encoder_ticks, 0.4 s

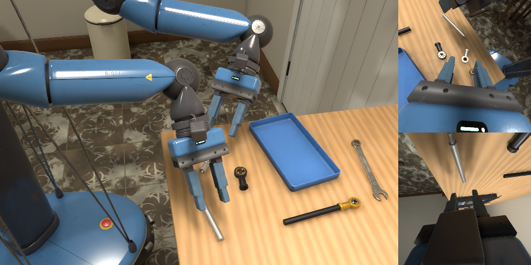R joints -43 23 59 -43 -78 -90, 549 19 74, 52 -42 -74, 63 78 0, 36. L joints 20 13 70 45 -100 72, 483 199 75, 1 -75 -67, -100 -2 0, 46. Torso joints 780. Camera 715 -350 627, -34 64 -69, 88 47 0
1558,2305,2718,1560,1156,1023,36,2281,2193,2849,2566,912,2864,46,780

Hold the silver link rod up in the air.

1574,2339,2591,1543,1232,1077,36,2281,2194,2848,2566,912,2864,46,780
